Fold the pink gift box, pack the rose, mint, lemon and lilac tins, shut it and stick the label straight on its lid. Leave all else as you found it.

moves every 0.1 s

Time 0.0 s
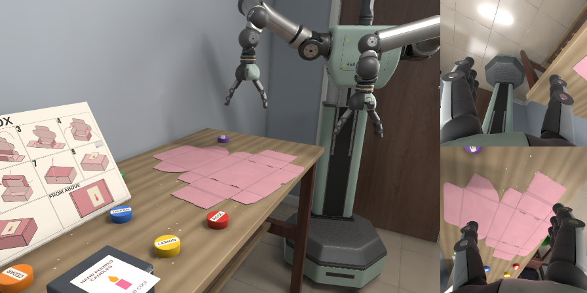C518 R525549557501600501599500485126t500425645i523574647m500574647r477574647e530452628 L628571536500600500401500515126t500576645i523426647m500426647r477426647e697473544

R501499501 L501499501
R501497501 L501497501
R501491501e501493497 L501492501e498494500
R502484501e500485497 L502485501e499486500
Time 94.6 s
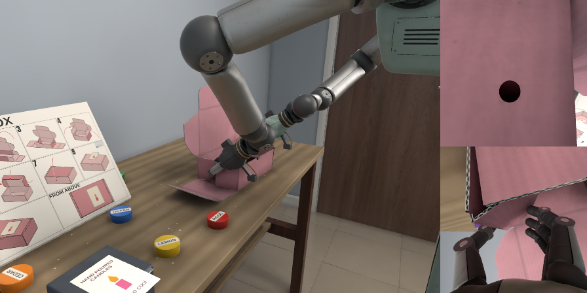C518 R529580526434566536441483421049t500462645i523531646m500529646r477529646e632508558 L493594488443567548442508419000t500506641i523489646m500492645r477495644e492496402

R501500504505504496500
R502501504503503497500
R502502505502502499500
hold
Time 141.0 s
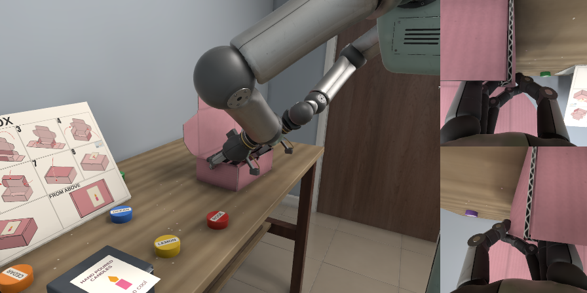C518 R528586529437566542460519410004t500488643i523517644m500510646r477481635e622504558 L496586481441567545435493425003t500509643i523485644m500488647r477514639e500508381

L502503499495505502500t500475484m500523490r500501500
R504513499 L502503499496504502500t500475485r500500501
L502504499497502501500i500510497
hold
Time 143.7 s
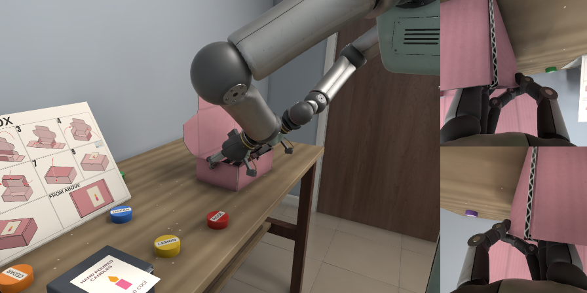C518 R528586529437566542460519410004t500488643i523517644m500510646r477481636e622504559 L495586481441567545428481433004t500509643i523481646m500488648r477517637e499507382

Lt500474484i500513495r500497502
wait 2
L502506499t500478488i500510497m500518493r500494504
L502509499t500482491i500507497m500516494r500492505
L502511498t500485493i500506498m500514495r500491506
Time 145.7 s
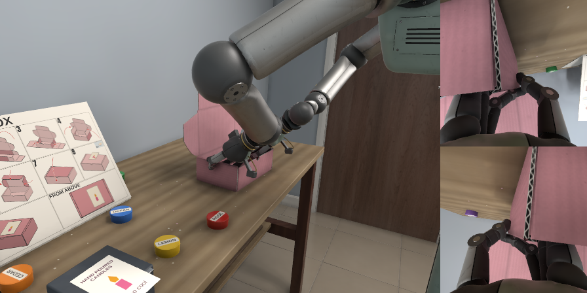C518 R528586529437566542460519410004t500488643i523517644m500510646r477481636e622504558 L496586482441566546428481433005t500512644i523481645m500489647r477519635e498506384

Le489485521
L503520497e489483524
Le490482525
Le492483526
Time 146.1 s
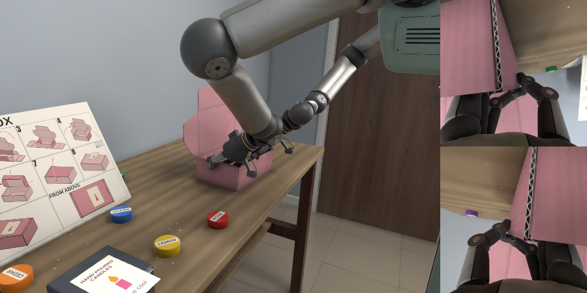C518 R528586529437566542460519410004t500488643i523517644m500510646r477481636e622504558 L495586482440566545428481433005t500512645i523482645m500490647r477519635e492497393

Le494485526
Le496486528
L504520496e498487529
Le500488531
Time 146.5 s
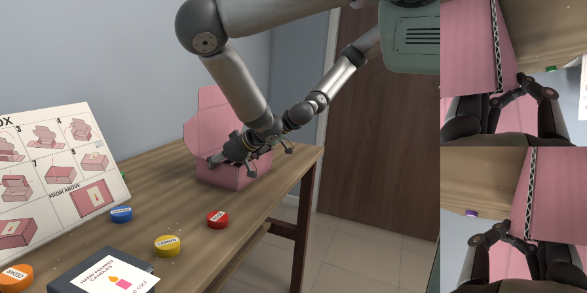C518 R528586529437566542460519410004t500488643i523517644m500510646r477481636e622504558 L495586482440566545428480433005t500512645i523482645m500490647r477520635e490487403

Le501487533
Le503490531
hold
hold
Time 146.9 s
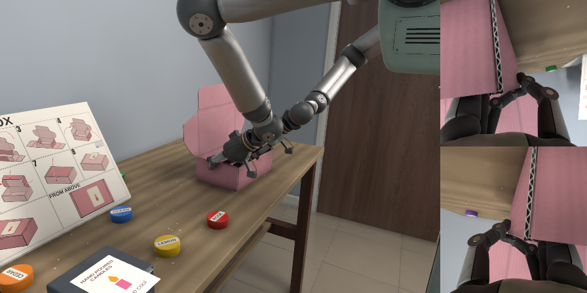C518 R528586529437566542460519410004t500488643i523517644m500510646r477481636e622504558 L495586482439566545428480433005t500513645i523482645m500490647r477520635e489481413

hold
R504513499t500514494i500498500m500490497r500503502 L503517496497502497500t500495498m500504499r500492505
R504511499t500501500i500499500m500499500r500501500 L503514496t500501500m500501500r500499500
R503509499t500499500i500501500m500501500 L503511496498501497500i500499500m500499500
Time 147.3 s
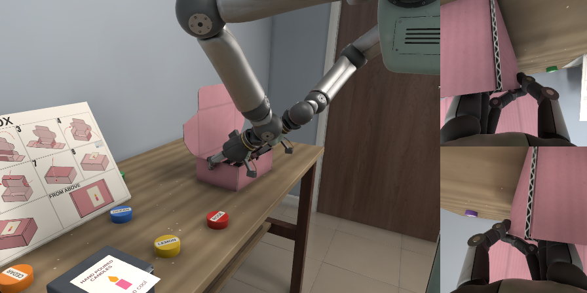C518 R528586529437566541461519410005t500488644i523518644m500510647r477480635e622504558 L495586482441567545428480434006t500514645i523482645m500490647r477521634e489481412

R503506499r500502501 L503507496r500497502
R503503499t500500499i500502500m500501500 L502503496t500499500i500498500m500498500
R503500499t500502500i500499500m500499500 L502498496499501498500i500499500m500499500
R505490498t500498499i500503500m500502499r500507503 L504485495t500502499i500496500m500497500r500492504e497493488
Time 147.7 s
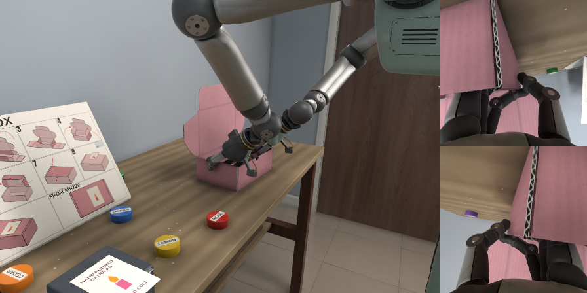C518 R528586529438567541461519410009t500486644i523519644m500512647r477479634e623504559 L495586481442568544427481434009t500515645i523481645m500488647r477522632e488480409

R506478496t500493500i500508501m500508499r500514506 L506471495t500500499i500498500m500499499r500490505e496493479
R507470496t500486500i500515502m500514499r500530509 L506464494500499500500t500504499i500495500m500495499r500490504e498500471
R508469496t500485501i500517502m500515500r500536509 L506466492499499498500t500507500i500492501m500492500r500479508e500511464
R510474501t500485501i500516501m500513500r500535507 L503475487497497494500t500510500i500489501m500490500r500473508e505523462
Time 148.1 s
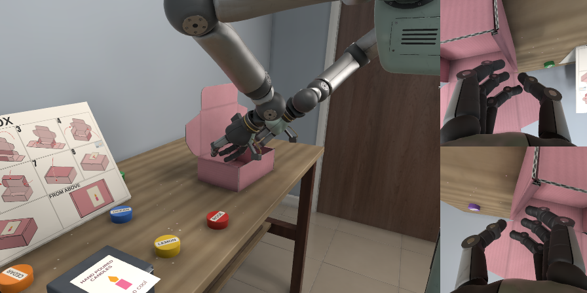C518 R531576528438567541461519410025t500478644i523528645m500521646r477498641e629503561 L498574479444570544427482435014t500517644i523477646m500485647r477511638e487481396

R512481507t500487501i500514501m500511501r500522504 L499485480495496491500t500512500i500487501m500489500r500471507e508520471
R512484510t500487501i500513501m500511501r500522502 L498490476493495489500t500512500i500487500m500489499r500473504e503506486
R515485514t500487500i500512500m500512500r500519500 L499492473493494488500t500513500i500487500m500488500r500478502e499495490
R522488526499500500500t500487500i500512500m500512500r500518500 L500499462492494487500t500513500i500487500m500488500r500480501
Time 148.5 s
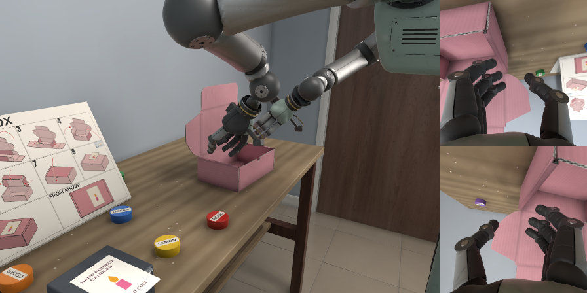C518 R537567532438567541461520410057t500462645i523547647m500536647r477533647e639500564 L498568468454583533429489430042t500530645i523461646m500471646r477476646e488484386

R528491536t500491500i500508500r500512500 L500505452492494486500t500513500i500487500m500488500r500483500
R532495540500501500500t500495500i500504500 L501508446492494486500t500513500i500487500m500488500r500484500
R534498538500501500500i500500499 L501510446493494487500t500510500m500490500r500488500
R537499536i500498500e542473503 L500511446493494487500i500495500
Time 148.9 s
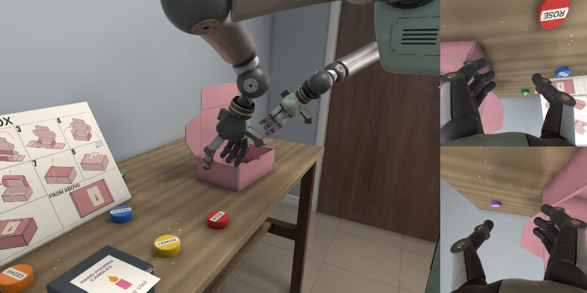C518 R550564548439568541461519410073t500454645i523554647m500544647r477544647e658492567 L499571446470593520434495425069t500544645i523446647m500457647r477458646e491479368

R534498529i500497500 L499510447492494487500i500499500
R519498516i500497500 L499509447492494486500i500502500
R506500504i500497500 L499507454494495487500
Ri500497500 L499504473497497493500i500503500
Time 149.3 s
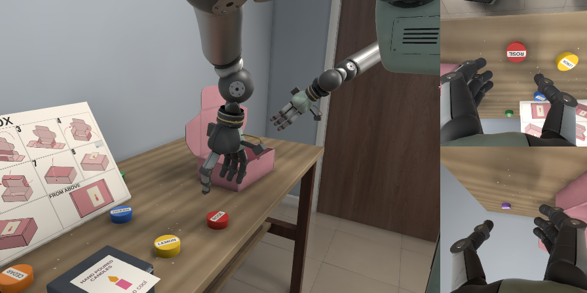C518 R559563556439568541461519410073t500454645i523551647m500544647r477544647e669485567 L499574424488599508440499420075t500547645i523446647m500454647r477454646e498474351

Ri500497500 L500501492499499498500i500503500
Ri500497500 Li500503500
Ri500497500 Li500503500
Ri500497500 Li500503500
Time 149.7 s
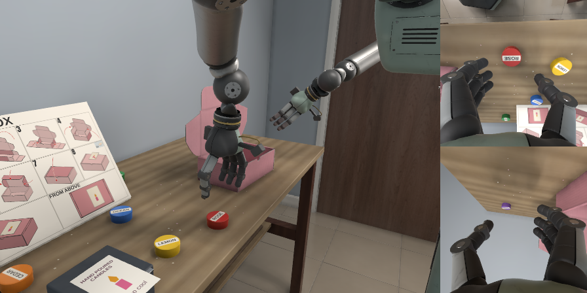C518 R558563556439568541461519410073t500454645i523548647m500544647r477544647e668485567 L498575422490599507441500419075t500547645i523449647m500454647r477454646e498474350

Ri500497500 Li500504500
R502500498 L501500498i500504500
hold
hold
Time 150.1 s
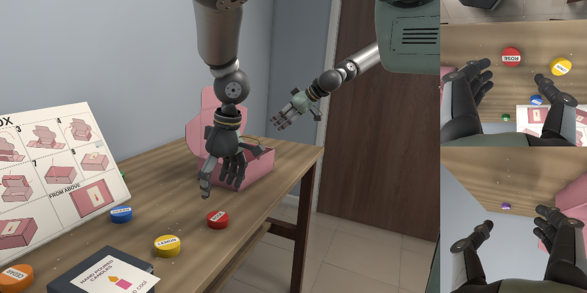C518 R559563556439568541461519410073t500454645i523545647m500544647r477544647e669485567 L498575421490599507441500419075t500547645i523453647m500454647r477454646e499474349

hold
L502517501500500501500
L503534503501500502500
L502539503502499502500
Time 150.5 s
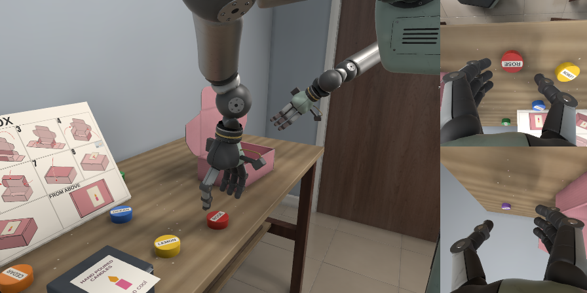C518 R559564556439568541461519410073t500454645i523545647m500544647r477544647e669485567 L499584422488599507441499419075t500547645i523454647m500454647r477454646e498477351

L501537503e497514510
R501499499 L500531502
L499523503501500501500
L500513501
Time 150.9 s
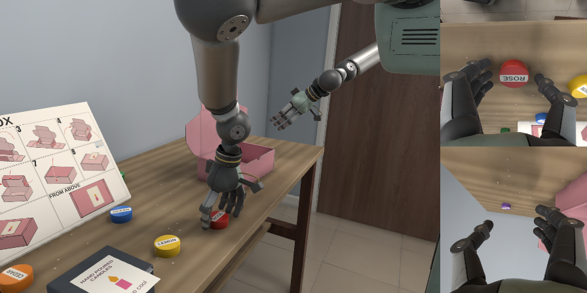C518 R559563556439568541461519410073t500454645i523545647m500544647r477544647e669485567 L498596424487599508441499419075t500547645i523454647m500454647r477454646e497483355

L501504500
hold
Lt500499500i500502500m500502500r500502500
L500500499t500496500i500505500m500505500r500505500
hold
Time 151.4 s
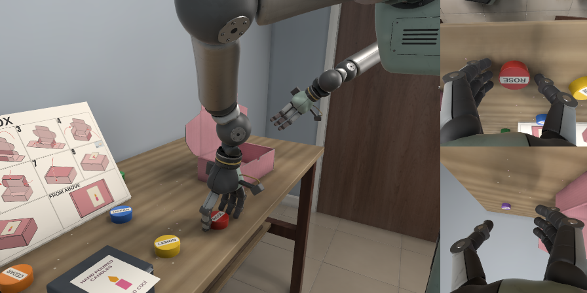C518 R559563556439568541461519410073t500454645i523545647m500544647r477544647e669485567 L499597424487599509441500419073t500547645i523454646m500456647r477456646e497483355

Lt500496500i500505500m500505500r500505500
Lt500495500i500505500m500505500r500505500
Lt500495500i500505500m500505500r500505500
Lt500495500i500505500m500505500r500505500
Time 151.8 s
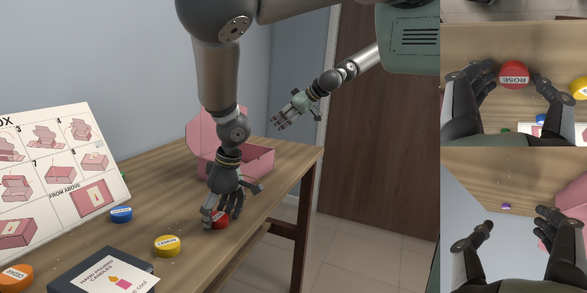C518 R559563556439568541461519410073t500454645i523545647m500544647r477544647e669485567 L498597424487599509441500419062t500542645i523459646m500462647r477462646e497483355

Lt500495500i500505500m500505500r500505500
Lt500495500i500505500m500505500r500505500
Lt500495500i500505500m500505500r500505500
Lt500495500i500505500m500505500r500505500
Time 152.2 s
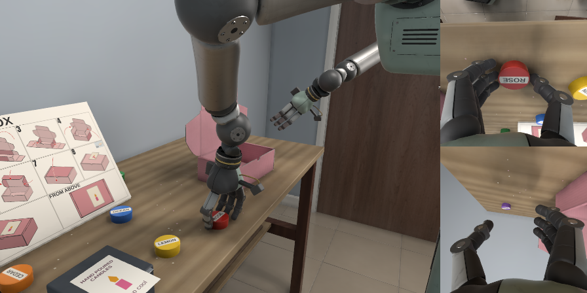C518 R559563556439568541461519410073t500454645i523545647m500544647r477544647e669485567 L498597424487599509441500419053t500537645i523462646m500467647r477467647e497483355

Lt500501500i500505500m500501500r500505500
Lt500501500i500505500r500505500
Li500505500r500505500
Li500505500r500505500
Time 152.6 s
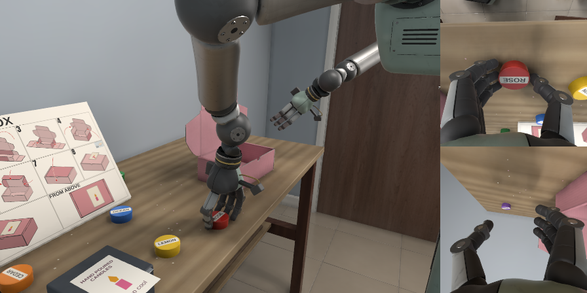C518 R559563556439568541461519410073t500454645i523545647m500544647r477544647e669485567 L498597424487599509441500419053t500537645i523466646m500467647r477472647e497483355

Li500505500r500505500
Lr500505500
Li500505500r500505500
Lr500499500
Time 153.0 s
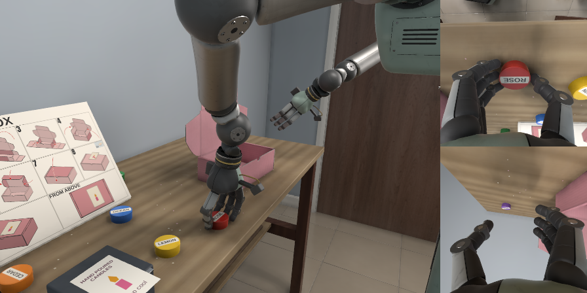C518 R559563556439568541461519410073t500454645i523545647m500544647r477544647e669485567 L499597424487599509441500419053t500538645i523470646m500467647r477476647e497483355

Li500505500r500499500
Li500504500
Li500504500
Li500504500
Li500504501
Li500504501
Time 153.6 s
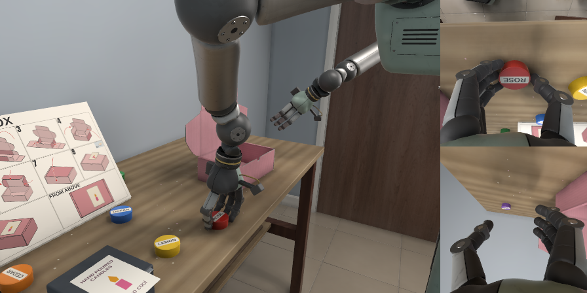C518 R559563556439568541461519410073t500454645i523545647m500544647r477544647e669485567 L499597424487599509441500419053t500538645i523475647m500467647r477475647e497483355

Li500505500
Li500506500
Li500506500
Li500501500r500501500
Lt500495499i500502499m500503499r500503499
Lt500491498i500504498m500505499r500505498
Lt500488498i500506498m500506499r500506498
hold
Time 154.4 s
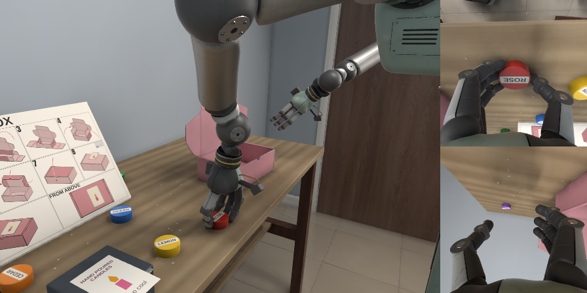C518 R559563556439568541461519410073t500454645i523545647m500544647r477544647e669485567 L498597424487599509441500419050t500536645i523478646m500468646r477477646e497483355

Li500507498m500506499r500505499
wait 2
L501479499t500489498i500506499
L502460498
L503455500
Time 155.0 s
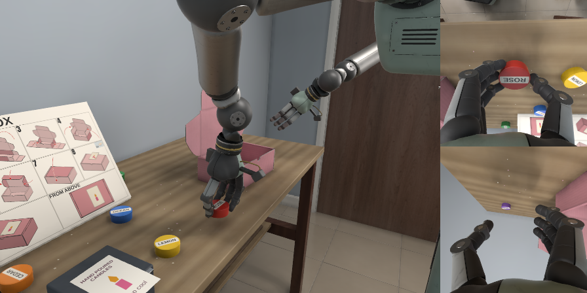C518 R559563556439568541461519410073t500454645i523545647m500544647r477544647e669485567 L499589423487599509441500419050t500536645i523478646m500468646r477477646e498480353

L504460505
L504469521
L505477536501500501500e483500535
L506485547e479502548
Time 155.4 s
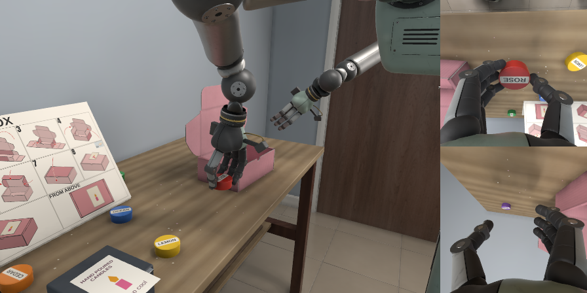C518 R559563556439568541461519410073t500454645i523545647m500544647r477544647e669485567 L500575432487599510441500419050t500536645i523478647m500468646r477477646e494477358

L506490550500500501500e481507554
L507492553501500501500e485507558
L508494551501500501500e488499559
L507494552501500501500e490489562
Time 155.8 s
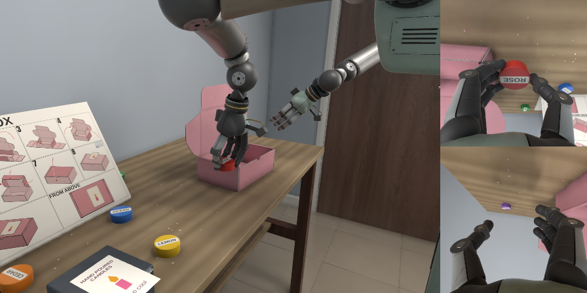C518 R559563556439568541461519410073t500454645i523545647m500544647r477544647e669485567 L503571457485598511441500419050t500536645i523478647m500468646r477477646e487478382

L506495552501500501500e494487560
L505496551501500502500e500494556
L505497551e504493555
L504497551501500501500e507489553
